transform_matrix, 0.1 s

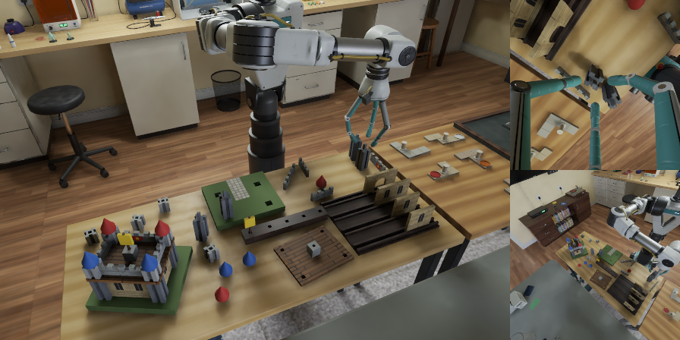R 452 75 115, 0 0 -100, -100 1 0, 46, tips 0 -31 198, 25 14 199, -25 15 199. Base. Camera 1082 -665 720, -69 38 -61, 51 86 -4
matrix: -0.014 -1.000 0.001 0.452 -1.000 0.014 0.003 0.075 -0.003 -0.001 -1.000 0.115; gripper: 0.046; thumb: 0.000 -0.031 0.198; index: 0.025 0.014 0.199; middle: -0.025 0.015 0.199
base: 0.000 0.000 0.000

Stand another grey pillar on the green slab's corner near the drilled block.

matrix: -0.014 -1.000 0.001 0.453 -1.000 0.014 0.002 0.076 -0.002 -0.001 -1.000 0.090; gripper: 0.045; thumb: 0.000 -0.028 0.199; index: 0.021 0.013 0.198; middle: -0.022 0.013 0.198
